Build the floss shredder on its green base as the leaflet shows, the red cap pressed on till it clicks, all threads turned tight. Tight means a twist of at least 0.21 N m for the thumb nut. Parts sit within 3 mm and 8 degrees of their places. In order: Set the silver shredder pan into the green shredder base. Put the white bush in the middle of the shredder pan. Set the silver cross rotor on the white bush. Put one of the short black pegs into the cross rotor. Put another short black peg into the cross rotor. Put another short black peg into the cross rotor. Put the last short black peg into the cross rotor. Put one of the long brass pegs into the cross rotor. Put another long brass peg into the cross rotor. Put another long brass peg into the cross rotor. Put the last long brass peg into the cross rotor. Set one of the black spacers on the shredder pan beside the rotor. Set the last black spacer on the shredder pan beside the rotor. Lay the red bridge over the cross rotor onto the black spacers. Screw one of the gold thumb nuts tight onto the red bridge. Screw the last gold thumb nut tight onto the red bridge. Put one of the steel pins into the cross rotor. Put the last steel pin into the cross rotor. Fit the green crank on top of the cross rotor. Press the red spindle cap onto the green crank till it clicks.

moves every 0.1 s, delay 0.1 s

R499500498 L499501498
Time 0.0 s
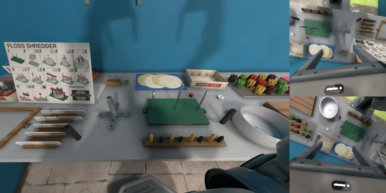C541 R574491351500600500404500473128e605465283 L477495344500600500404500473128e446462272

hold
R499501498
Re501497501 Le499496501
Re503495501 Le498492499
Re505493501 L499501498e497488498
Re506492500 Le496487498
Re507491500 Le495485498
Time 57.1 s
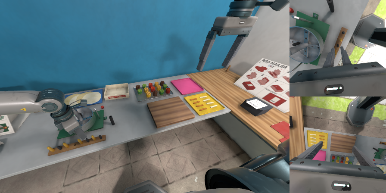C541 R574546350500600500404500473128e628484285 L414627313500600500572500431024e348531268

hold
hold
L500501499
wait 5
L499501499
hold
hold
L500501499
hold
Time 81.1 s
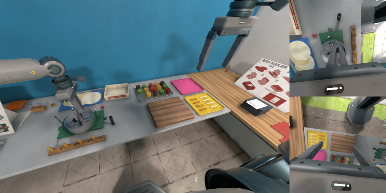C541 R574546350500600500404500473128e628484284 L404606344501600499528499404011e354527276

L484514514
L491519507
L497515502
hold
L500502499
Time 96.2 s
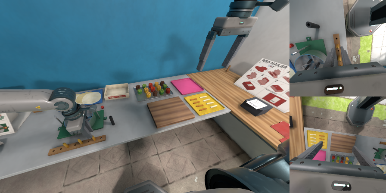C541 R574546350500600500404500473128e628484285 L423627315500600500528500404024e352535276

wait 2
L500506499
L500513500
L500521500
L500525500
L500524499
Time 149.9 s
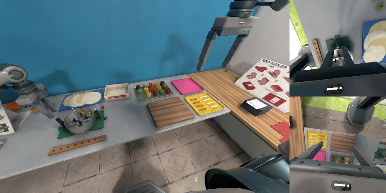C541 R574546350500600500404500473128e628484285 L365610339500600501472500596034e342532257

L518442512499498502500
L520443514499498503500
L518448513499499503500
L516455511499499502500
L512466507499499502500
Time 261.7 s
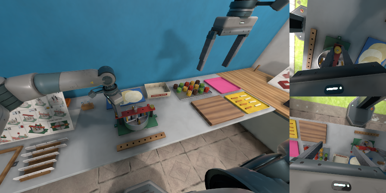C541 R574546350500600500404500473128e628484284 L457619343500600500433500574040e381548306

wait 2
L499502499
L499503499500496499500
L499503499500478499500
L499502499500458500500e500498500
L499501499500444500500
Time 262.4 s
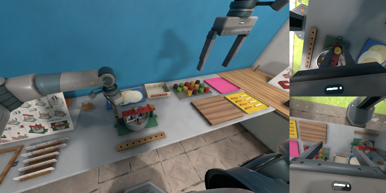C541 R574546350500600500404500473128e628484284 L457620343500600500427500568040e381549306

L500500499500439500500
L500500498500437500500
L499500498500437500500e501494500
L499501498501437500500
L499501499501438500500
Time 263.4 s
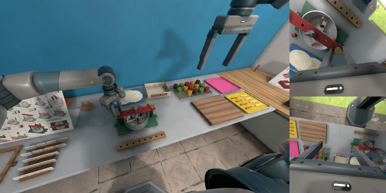C541 R574545350500600500404500473128e628484284 L457619343500600500469500405040e381546306

L500500499501438500500
L500500499501438500500
L499501498500437500500
L499501498500437499500e501496500
L499501499500437500500
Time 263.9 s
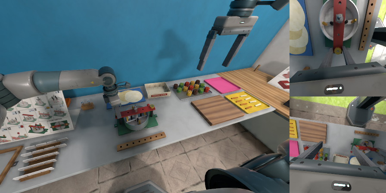C541 R574546350500600500404500473128e628484284 L457620343500600500554500416040e381545306

L499500499501437500500
L500500499500437500500
L500500498500438499500e501496500
L499501499500438499500
L499501499501438500500
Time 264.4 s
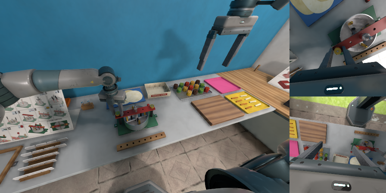C541 R574546350500600500404500473128e628484284 L457619343500600500600500498040e381543306

L499500499500437500500
L500500498500437500500e501494500
L499500498500437500500
L499501499500438500500
L499501499500441500500
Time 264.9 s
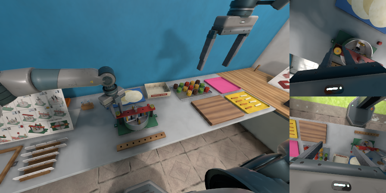C541 R574546350500600500404500473128e628484284 L457619343500600500549500587040e382541306

L499501499500459500500
hold
hold
L500500499500499500500
hold
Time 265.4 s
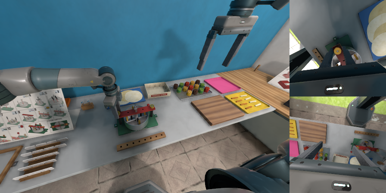C541 R574546350500600500404500473128e628484284 L457620343500600500505500600040e382540306

L500500499500500500460
hold
hold
hold
L499501499501512500500
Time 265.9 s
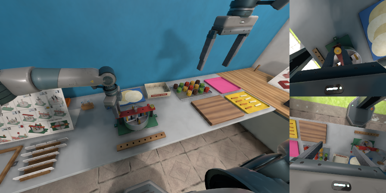C541 R574546350500600500404500473128e628484285 L457619343500600500505500600029e382540306

L499501499501533500500e498501499
L499501499500551500500
L499501499500560500500
L499501500500562500500
L499501500500563500500e500501500
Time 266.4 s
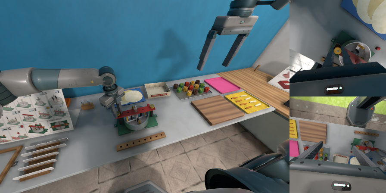C541 R574546350500600500404500473128e628484285 L457620343500600500562500578029e382541306

L499501500500563500500
L499500500500563500500
L499500500500562500500
L500500500500562500500
L500500500500563500500
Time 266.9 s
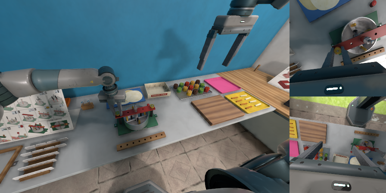C541 R574545351500600500404500473128e628484285 L457619343500600500598500482029e381543306

L500500500500563500500e499503500
L500500500500563500500
L500500500500563500500
L500500500500563500500e500500500
L500500500500563500500
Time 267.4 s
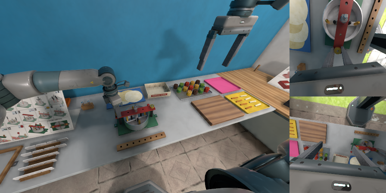C541 R574546350500600500404500473128e628484285 L457620343500600500539500408029e381545306

L500500499500563500500
L500500499500563500500
L500500499500563500500
L500500499500563500500
L500500499500562500500e502499501
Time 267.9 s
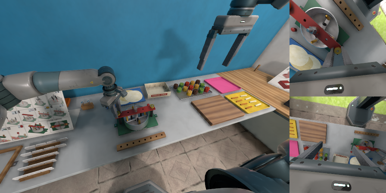C541 R574545350500600500404500473128e628484284 L457619343500600500445500416029e381546306

L500500499500562500500
L500500499500563500500
L500500499500563500500
L500500499500563500500
L500500499501563500500
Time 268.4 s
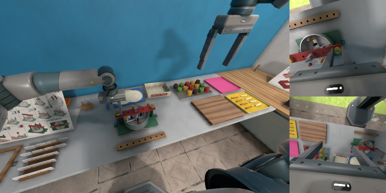C541 R574545350500600500404500473128e628484284 L457619343500600500401500489029e381546306

L500500499501563500500e500499500
L499500499500563500500
L499500499500551500500
L499500499501530500500
hold
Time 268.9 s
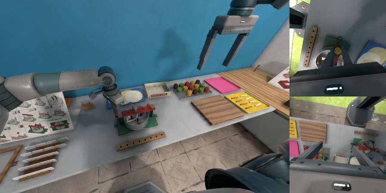C541 R574545350500600500404500473128e628484284 L457619343500600500430500571029e381548306

hold
hold
L499500499500500500511
hold
L500500499
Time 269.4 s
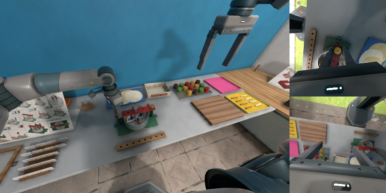C541 R574545350500600500404500473128e628484284 L457619343500600500434500575040e381548306

hold
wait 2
L499500499501497500500
L499500499501478500500
L499501498500458500500
L499501498500443500500
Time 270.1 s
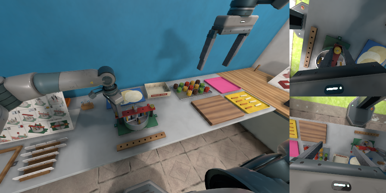C541 R574545350500600500404500473128e628484284 L457619343500600501418500557040e381548306

L500501499500439500500e502495501
L500500499500438500500
L499500499500437499500
L499501498500437499500
L499501499500437499500
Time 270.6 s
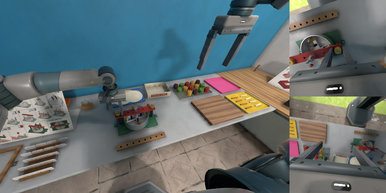C541 R574545350500600500404500473128e628484284 L457619343500600500403500474040e381546306

L500501499500438500500
L500500499500437500500e502496501
L500500498500437500500
L499500499501437500500
L499501499501438500500
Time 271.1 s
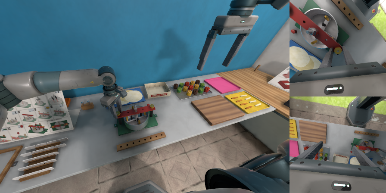C541 R574546350500600500404500473128e628484284 L457619343500600500468500405040e381546306

L499501499500438499500e501495500
L499501499500438499500
L499500499500437499500
L499500498500437500500
L500500498500437500500
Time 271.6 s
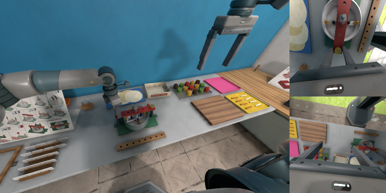C541 R574546350500600500404500473128e628484284 L457619343500600500561500421040e381544306

L500500499500438500500
L500501499501438500500e501494500
L499501499501437500500
L499501498500437500500
L499500499500437500500
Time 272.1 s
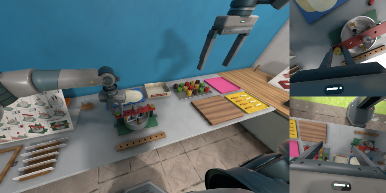C541 R574546350500600500404500473128e628484284 L457619343500600500599500516040e381542306

L499500499500437500500
L499500499500438500500
L499500499500438500500e501494500
L499500499501438500500
L500501499501441500500
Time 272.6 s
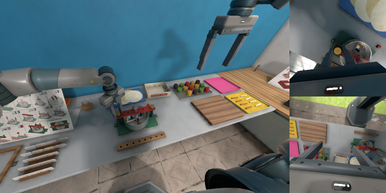C541 R574546350500600500404500473128e628484284 L457619343500600500550500587040e382541306

L500501498500459500500
L500501499500479499500
L499500499
hold
hold
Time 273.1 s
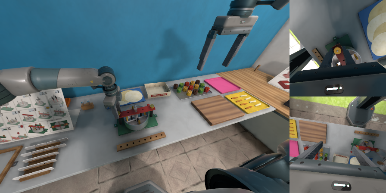C541 R574546350500600500404500473128e628484284 L457619343500600500506500600040e382540306

L499501498500501500460
hold
hold
hold
L500501499500503500500
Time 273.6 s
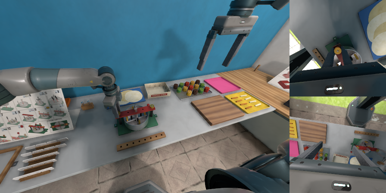C541 R574546350500600500404500473128e628484284 L457619343500600500506500600029e381540306

L500501499500522500500
L500501499500542501500
L500501499500557501500e501501501
L500501499500561500500
L500501499500563500500
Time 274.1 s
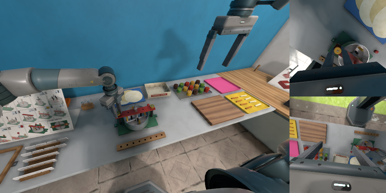C541 R574546350500600500404500473128e628484284 L457620343500600500555500583029e382541306

L500501499500563500500
L499501499500563500500
L499501499500562500500e500502500
L499500499500562500500
L500500499500563500500
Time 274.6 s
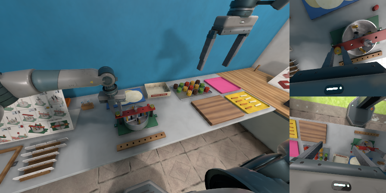C541 R574546350500600500404500473128e628484284 L457619343500600500600500501029e381543306

L500500499500563500500
L500500499500563500500
L500500499501562500500e502500501
L500500499501563500500
L500500499501563500500
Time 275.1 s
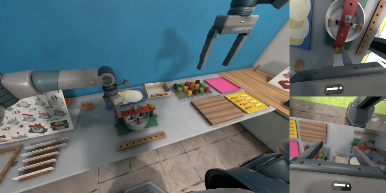C541 R574545350500600500404500473128e628484284 L457619343500600500556500417029e381544306

L499500499501563500500
L499500499501563500500
L499500499501562500500
L500500499501562500500e502499501
L500500500501563500500
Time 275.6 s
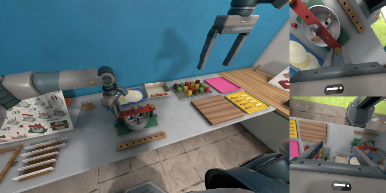C541 R574545350500600500404500473128e628484284 L457619343500600500463500407029e381546306

L500500500501563500500
L500500500501563500500
L500500499501563500500
L500500499501563500500
L500500499501562500500
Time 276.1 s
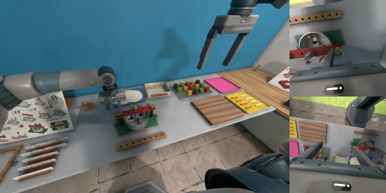C541 R574545350500600500404500473128e628484284 L457619343500600500402500480029e381546306

L500500499500562500500e500498500
L500500499500563500500
L500500499500559500500
L500500499500541500500
L500500499500520500500
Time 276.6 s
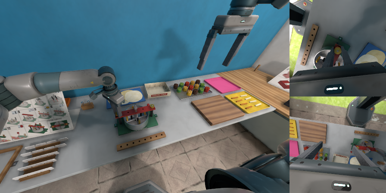C541 R574545350500600500404500473128e628484284 L457619343500600500426500568029e381547306

hold
hold
hold
L500500499500500500511
hold
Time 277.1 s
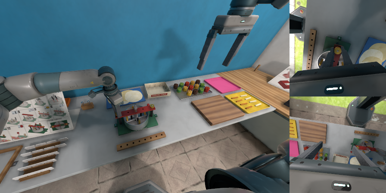C541 R574545350500600500404500473128e628484284 L457619343500600500434500575031e381548306

L499500499
hold
hold
hold
L499501499500488500500
L500501499500467500500
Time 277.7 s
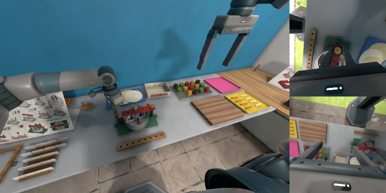C541 R574545350500600500404500473128e628484284 L457619343500600500433500575040e381547306

L500501498500449500500
L500500498501440500500
L499500498501438500500e500497500
L499500499500438499500
L499501499500438499500
